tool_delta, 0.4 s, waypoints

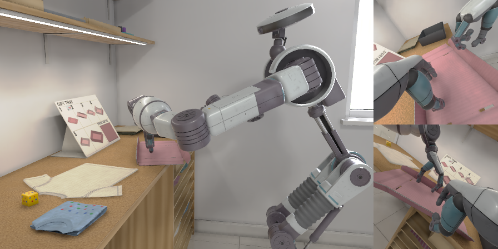R -21 371 1677, -31 95 -6, -94 -31 -13, 13, tips 24 34 133, 26 82 135, 9 54 93. L -177 390 1583, 14 99 2, 12 0 -99, 75, tips 21 -11 153, 30 -106 155, 6 -106 154. Base. Camera 428, 0 17 98, 100 0 0

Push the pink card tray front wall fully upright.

R550493534498499500499t500500500i500500500m500500500 L496501516500501500495t500497500i500502500m500503500 B500500500
